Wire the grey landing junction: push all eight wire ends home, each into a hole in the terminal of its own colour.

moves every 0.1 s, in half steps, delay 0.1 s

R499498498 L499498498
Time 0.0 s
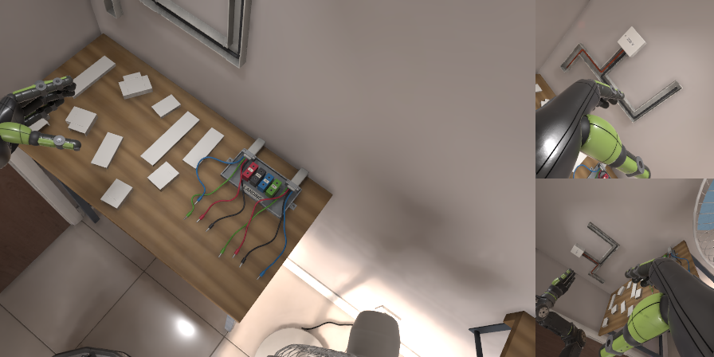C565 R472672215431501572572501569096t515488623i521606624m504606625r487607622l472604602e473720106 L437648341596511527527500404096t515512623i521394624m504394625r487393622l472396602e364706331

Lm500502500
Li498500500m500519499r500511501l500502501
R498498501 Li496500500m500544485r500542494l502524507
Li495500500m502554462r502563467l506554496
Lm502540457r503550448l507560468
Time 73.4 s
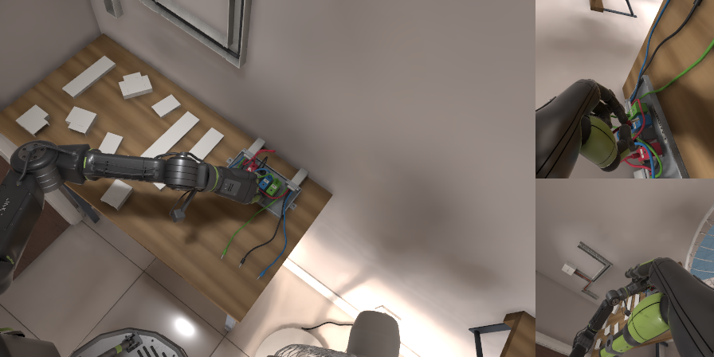C565 R507665231431501572573501569096t515488623i521606624m504606625r487607622l472604602e507712122 L514742356534576556411505546000t518462606i519445609m506455562r489457555l477458551e402708345

L502496548533498482500
L502496541533498482500
L499502533533496482500t502484490i503517489l501500500
L500512526532496480500t502485491i503515490
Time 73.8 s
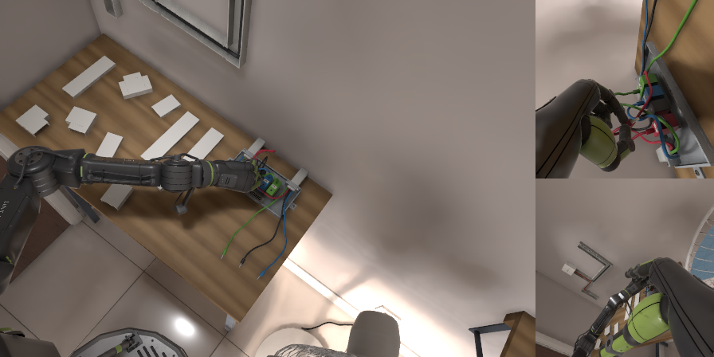C565 R507665231431501573573501569096t515488623i521606624m504606625r487607622l472604602e507712122 L515741367542554573411506546000t518462606i519446609m506455562r489457555l477458551e399712344

L501518516527498483500t502484490i503516489
L498516508521498489500
L497508502513500494500
L497502499505500497500t502485491i503515490
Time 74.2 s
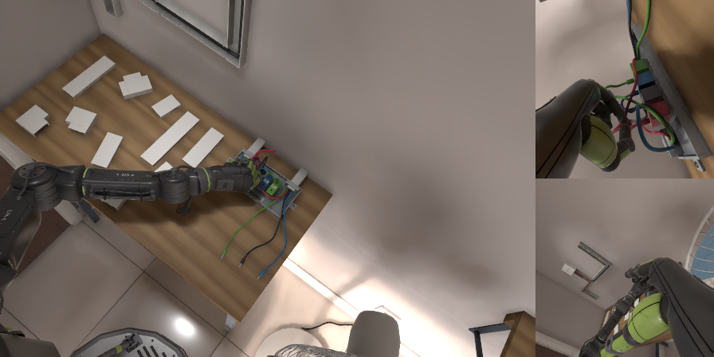C565 R507665231431501573573501569096t515488623i521606624m504606625r487607622l472604602e507712122 L515744370545536582412507546000t518462606i519446609m506455562r489457556l478458551e397723340

hold
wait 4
L499496498
hold
L499498498
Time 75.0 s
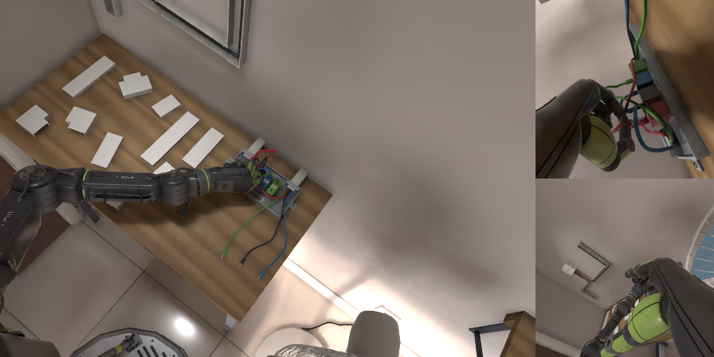C565 R507665231431501572573501569096t515488623i521606624m504606625r487607622l472604602e507712122 L515744370546535582412507546000t518462607i519446609m506455562r489457556l478458551e396724339

hold
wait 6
L497502499
L494508499
L494512499
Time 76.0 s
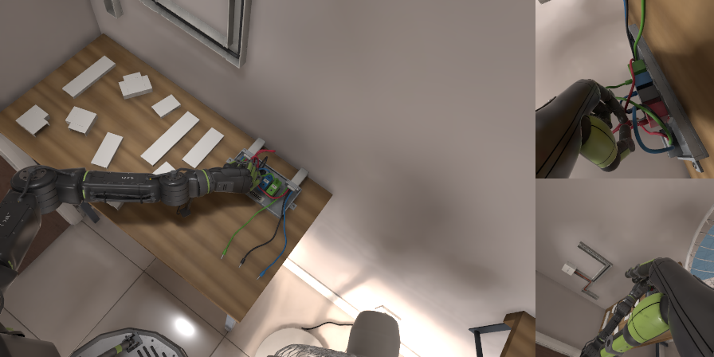C565 R507665231431501572573501569096t515488623i521606624m504606625r487607622l472604602e507712122 L515745370546534582412507546000t518462607i519446609m506455562r489457556l478458551e396725339

L494514499
L497512499
L497510499
L499508498
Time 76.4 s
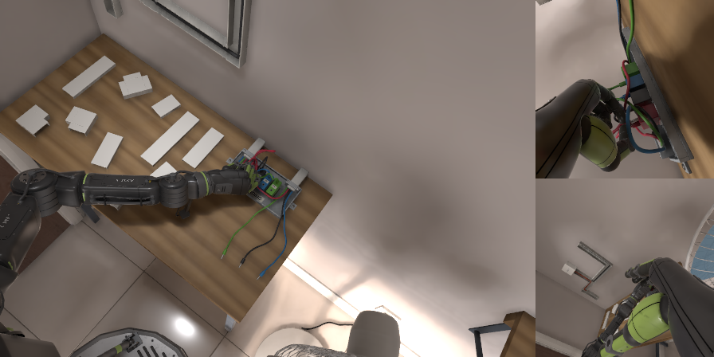C565 R507665231431501572573501569096t515488623i521606624m504606625r487607622l472604602e507712122 L515748370546534582412507546000t518462606i519446609m506455562r489457556l478458551e396726338

L497510499t502484490i503517489
L496510498t503481487i504519486
L495512496t504478485i505521483
L495512496t505476482i506524480
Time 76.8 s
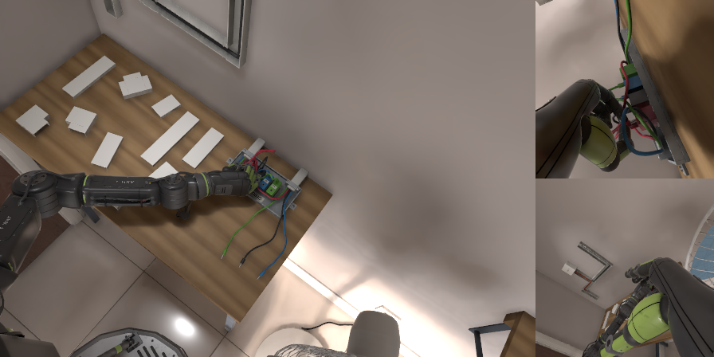C565 R507665231431501573573501569096t515488623i521606624m504606625r487607622l472604602e507712122 L515749369546534582412507546000t517461606i519446609m506455562r489457556l478458551e396727337

L494514494t506474480i507526478
L493516493t506472477i507527475
L493516493
L493520493t506472476i507528474
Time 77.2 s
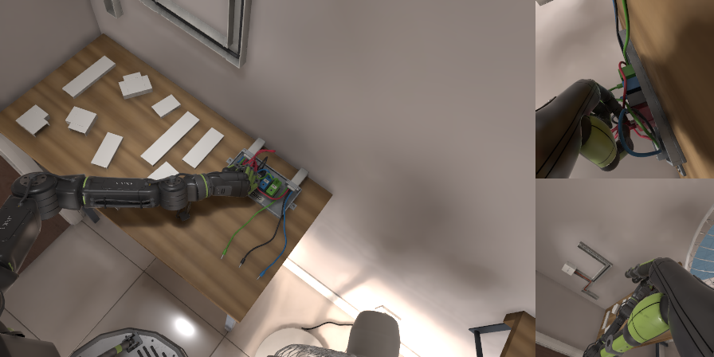C565 R507665231431501573573501569096t515488623i521606624m504606625r487607622l472604602e507712122 L514749369546534582412508546000t516460607i518445609m506455562r489457556l478458551e396728337

L494522494t507472476
hold
hold
hold
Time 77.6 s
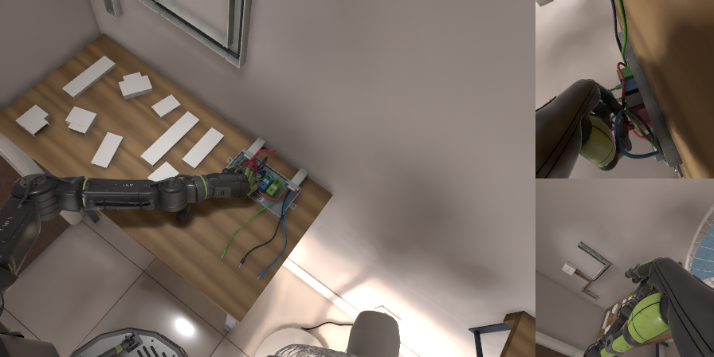C565 R507665231431501572573501569096t515488623i521606624m504606625r487607622l472604602e507712122 L514750369546533582412508546000t514459607i518444609m506455562r489457556l478458551e395729336

hold
L495514496t508475479i507528476m500501501r500500501l500501501
L496510498t506487490i504516487m500501505r500500503l501502504
L496506498t504502497i501501496m500499507r501502507l501502506
L497502499t503508500i499494498m500501509r501502508
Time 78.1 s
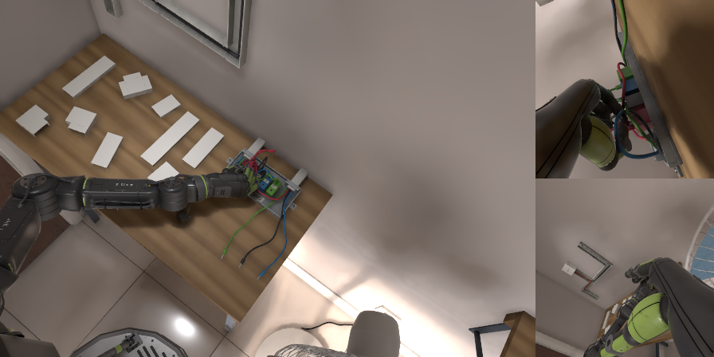C565 R507665231431501572573501569096t515488623i521606624m504606625r487607622l472604602e507712122 L514750369546534582412508546000t515460607i518444609m507456564r489457557l478459552e396729336

L499498498493500504500t502508500i499493499
L500492500488502507500t501507501i499493500r500501503l500500502
L501486502480504510500t500502501m500500502r500500502
L501484502472504512500i500497501r500500501l500500502
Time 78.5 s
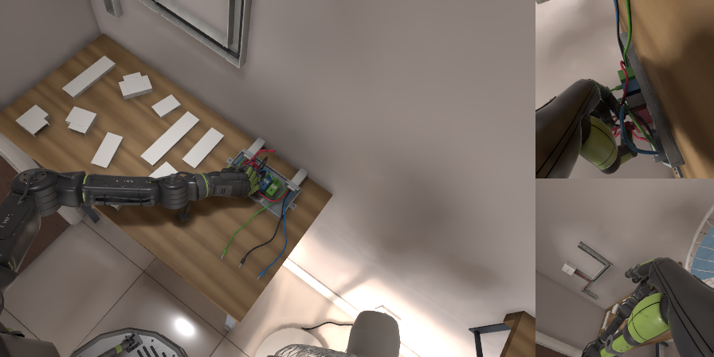C565 R507665231431501572572501569096t515488623i521606624m504606625r487607622l472604602e507712122 L514750368545539580412507546006t518468606i518438607m507457573r490459565l478460557e396725338

L501484502469504514500i500499501
L501484502469504514500
L501486502469504514500i500501500
L499490503469504514500i500502500l501501501
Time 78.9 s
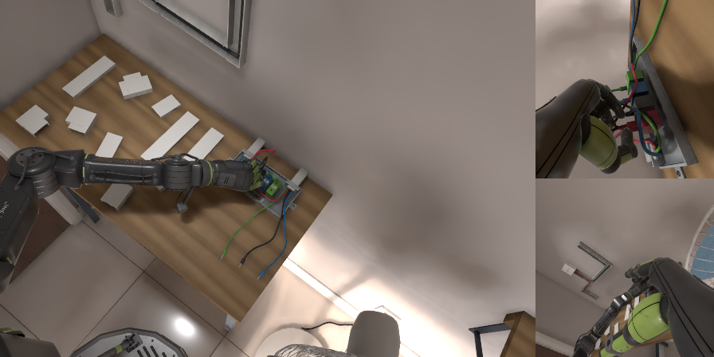C565 R507665231431501573573501569096t515488623i521606624m504606625r487607622l472604602e507712122 L515748369542560568412508547007t518468607i518436608m507456574r490459566l478460559e399712344

L498492501469502514500i500502500
L500494500469502514500t500496499i500505500
L502494499468504513500
L502494499468504513500i501505500e529484501
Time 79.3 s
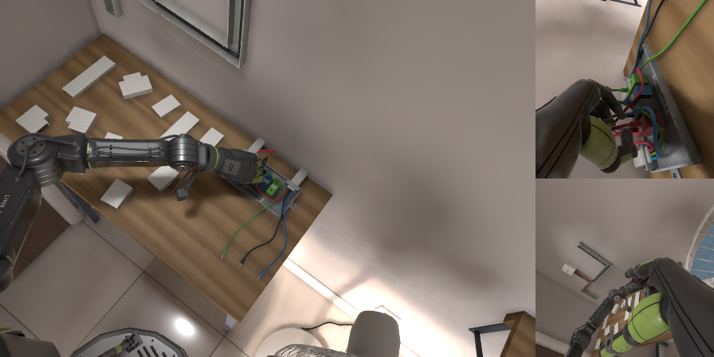C565 R507665231431501573573501569096t515488623i521606624m504606625r487607622l472604602e507712122 L515747369535578552412509546005t518467607i518438608m507456574r490459566l479461560e403703347

L500496500469504514500t500498500i501505500
L500496500469504514500i501505500
L502496499472504512500t500498500i500505500
L502498499477502509500t500503500i500505500
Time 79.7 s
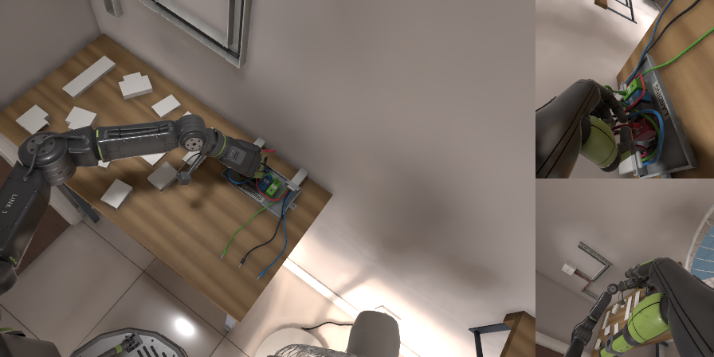C565 R507665231431501572573501569096t515488623i521606624m504606625r487607622l472604602e507713122 L515747369527591531412510547000t518464607i519445608m507456574r490459566l479461560e410701346

L499502498i501505499
L497508499497500502500i501505498
L497516499t501494497i501505497l500500499
L498524501t502481490i503514489m500500497r500500498l500500498
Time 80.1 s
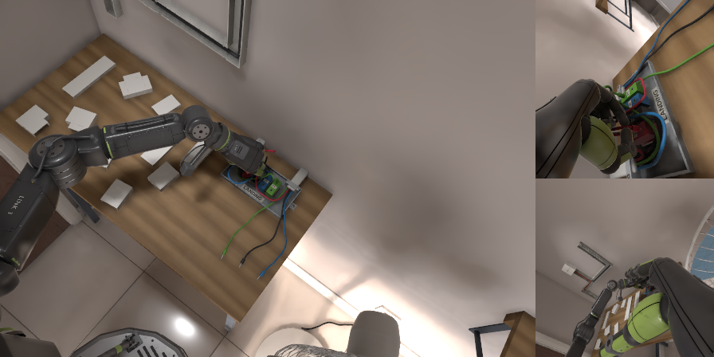C565 R507665231431501573573501569096t515488623i521606624m504606625r487607622l472604602e507713122 L515748369524595521412511547000t517467606i520450608m507457574r490459566l479461560e414701345

L497530502t504473482i505521481r500500497l500500497
L497540502t505471480i506523480m500500497l501500497
L496546505t504472480m500500497r500500497
L496546505i506523480m500500497r500500497l501499497
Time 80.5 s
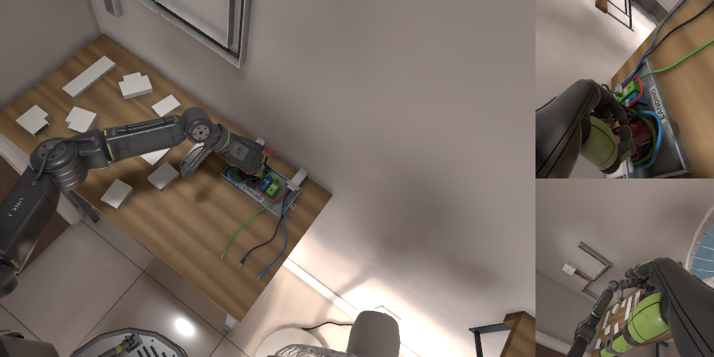C565 R506665231431501572572501569096t515488623i521606624m504606625r487607622l472604602e507712122 L515750369525595521412512546000t518463605i520451606m507456571r491460563l479461557e415703345

L496548505m500500497
Lm500500497r499500497l500500498
L496546505m500500497l500500498
Lm500500497r500499497
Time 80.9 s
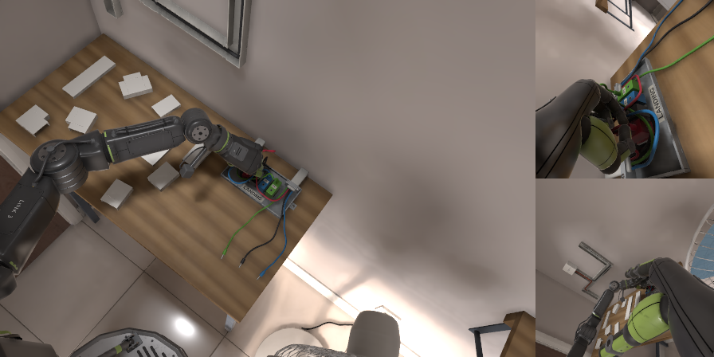C565 R506665230431501572572501569096t515488623i521606624m504606625r487607622l472604602e507712122 L515750369525594521412513546000t518462604i520450605m507456568r490460560l479460554e415704345

L496546505m500500497l500499498
Lm500500497r500499498
Lm500499498r499499499l500499499
Lr499499499l500499499
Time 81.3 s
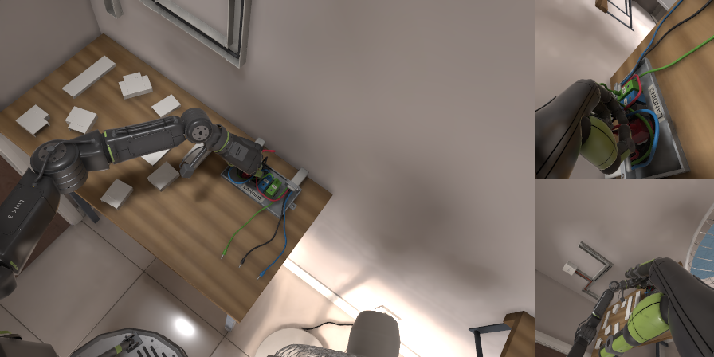C565 R506665230431501573573501569096t515488623i521606624m504606625r487607622l472604602e508712122 L515750369525594521412513546000t518462604i520450605m507456563r490459557l479460551e415704345

L496544505t504474482i506524482l500499500
L497538502t503480489i504517489m500500502r500500501l500500501
L497528502t501494498i500501499m500501503r500501504l501502505
L498520501t500505502i498489502m499501509r500502508
L498508501t500508504i498487503m499501506l500501506
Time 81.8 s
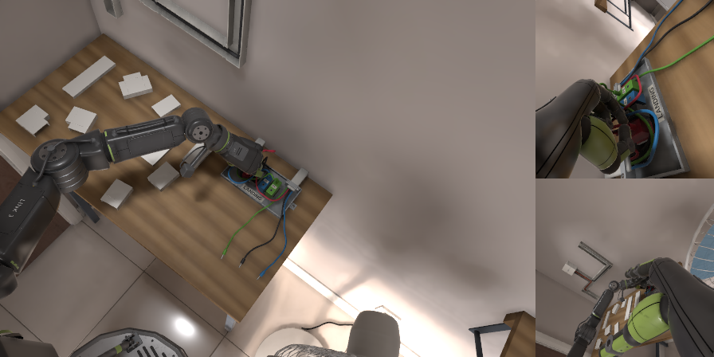C565 R507665231431501573573501569096t515488623i521606624m504606625r487607622l472604602e508712122 L515750369524595521412512546000t518462604i520448605m507456565r490459559l479460554e415703345

L495488496t500509505i498487504m499500505
L489472486500500500500t500508504m500500505r500500502e485480509
L490460457494502506500t500502500i500499500m500500506r500500502l501500501
L492458425487502513500t500499499i500502500l501500501
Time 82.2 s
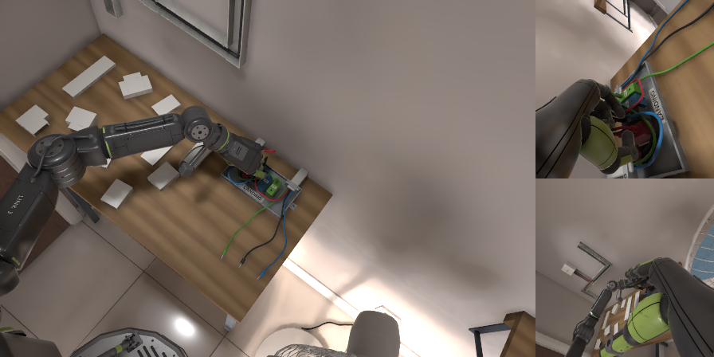C565 R507665232431501572573501569096t515488623i521606624m504606625r487607622l472604602e507712122 L514747367522595520412511547010t517471608i518434608m506457573r490460565l478461559e413701346

L495474407481502519500m500500501
L497492403478504521500
L499506402476504522500m500500499
L497514403478504521500
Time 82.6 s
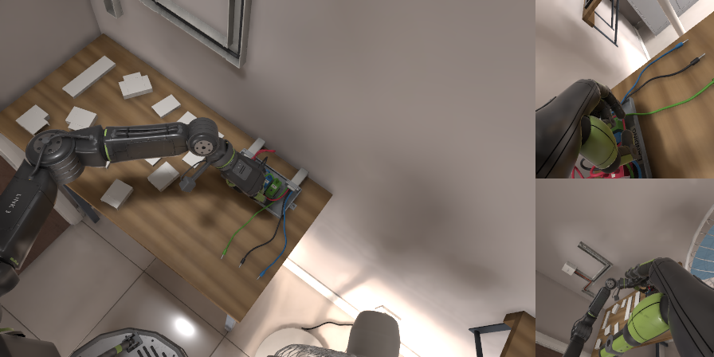C565 R507665231431501572573501569096t515488623i521606624m504606625r487607622l472604602e507713122 L513743346509599505412505548008t518470607i518436608m506457575r490460566l479461559e414697346

L496520402478504521500e524502493
L495526404479502520500
L497536411482502516500
L497548419485502514500
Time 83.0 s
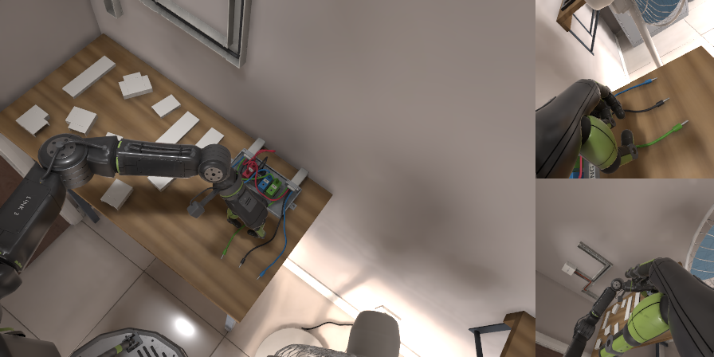C565 R507665231431501572573501569096t515488623i521606624m504606625r487607622l472604602e507712122 L512748324494599490413499549008t517469607i518436608m506457574r490460566l479461559e419698344

L497542441489502509500
L498528462494502506500
L497514483
hold
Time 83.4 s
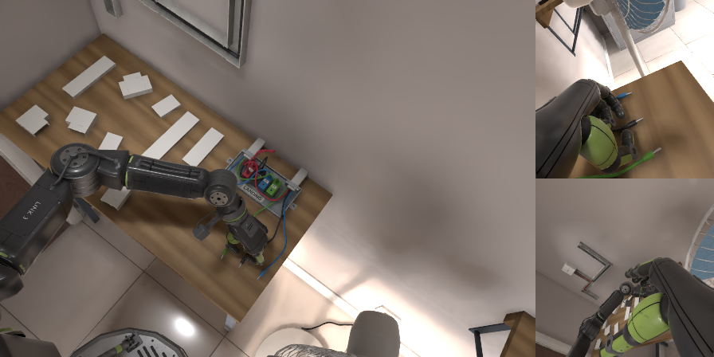C565 R507665231431501572573501569096t515488623i521606624m504606625r487607622l472604602e507713122 L511757312486598483414497550008t517469607i518436608m506457574r490460566l479461559e423703342

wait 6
L498498501
hold
hold
L501508497499498498500
